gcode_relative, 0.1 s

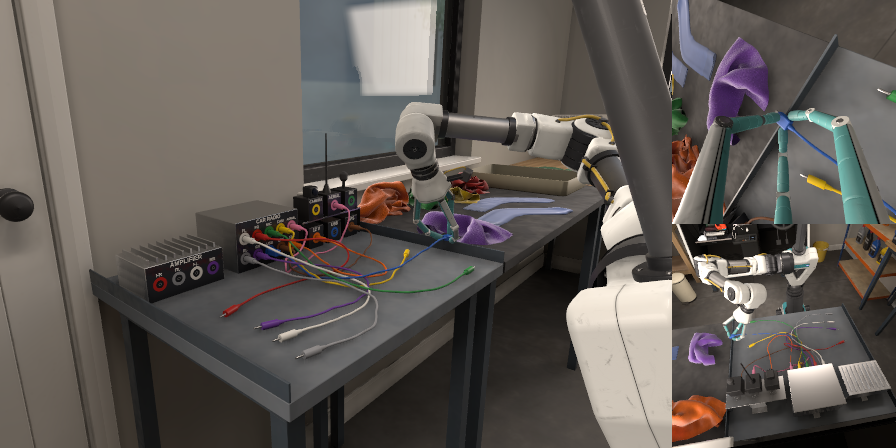R 589 -448 40, 0 -56 -83, 0 83 -56, 16, tips 0 -14 199, 14 6 199, -14 6 199. Base. Camera 88 522 357, 64 -72 -26, -75 -66 0

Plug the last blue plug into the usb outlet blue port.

G91 G1 X-0.1 Y1.3 Z-1.9 A-3.1 B0.1 C0.0 S18.3
M100 (index) 0.2 0.9 0.2
